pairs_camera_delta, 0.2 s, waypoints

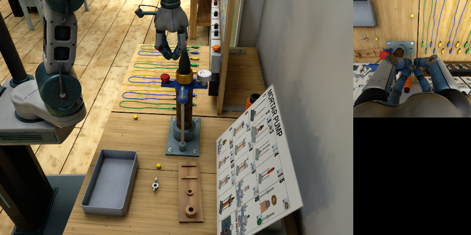R -15 -213 969, 2 74 67, 77 -44 47, 13, tips 0 -15 157, 16 0 157, 0 17 158, -16 0 157. Base. Camera 794, -1 -74 -67

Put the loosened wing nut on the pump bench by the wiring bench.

position x=-32 y=+25 z=+32 rotation rx=+0.0 ry=-0.2 rz=+0.2 grip=-13 thumb thumb_x=+0 thumb_y=+18 thumb_z=-10 index index_x=-26 index_y=+0 index_z=-16 middle middle_x=+0 middle_y=-27 middle_z=-17 ring ring_x=+26 ring_y=+0 ring_z=-16 | base forward=+0 left=+0 turn_left=+0.0
